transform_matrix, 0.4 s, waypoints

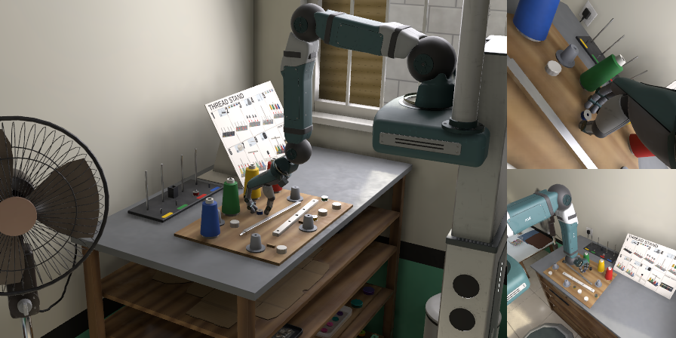R 538 -43 24, 4 -10 -99, 100 2 4, 25, tips 15 26 124, 24 67 125, 6 67 125. Base. Camera -328 1674 846, 43 -84 -34, -89 -46 0
matrix: -0.017 0.999 0.037 0.538 0.995 0.021 -0.102 -0.043 -0.103 0.035 -0.994 0.024; gripper: 0.025; thumb: 0.015 0.026 0.124; index: 0.024 0.067 0.125; middle: 0.006 0.067 0.125
base: 0.000 0.000 0.000

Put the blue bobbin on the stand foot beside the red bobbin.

matrix: -0.017 0.999 0.038 0.538 0.995 0.020 -0.103 -0.043 -0.103 0.036 -0.994 0.022; gripper: 0.004; thumb: 0.015 0.031 0.124; index: 0.024 0.060 0.126; middle: 0.006 0.061 0.125
